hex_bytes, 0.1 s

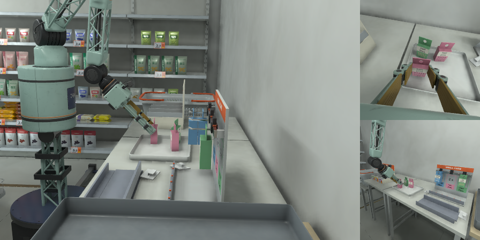R -127 380 1498, 70 71 1, 1 0 -100, 53. Base. Camera 458, 0 22 97, 100 -2 0

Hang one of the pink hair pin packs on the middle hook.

86B8867BC800800800B4E800800800
